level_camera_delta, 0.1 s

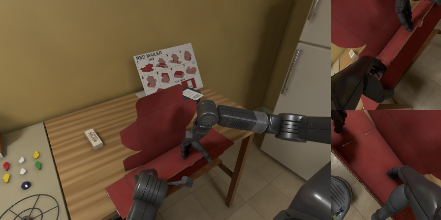R 114 617 546, 33 91 -25, -71 41 56, 96, tips 16 -15 122, 21 108 123, 4 105 124, -13 109 120, -28 105 102. L -53 626 403, -1 100 5, 21 6 -98, 42, tips 15 -18 124, 21 -75 125, 4 -76 125, -13 -76 122, -27 -79 109. Base. Camera 1496, -1 57 82, 100 2 0

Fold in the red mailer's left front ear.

R502512499497500497500t499502500i500501500m499530490r500499500l500501499 L499501501500500500501t500500500i500500500m500500500r500500500l500500500 B500500500
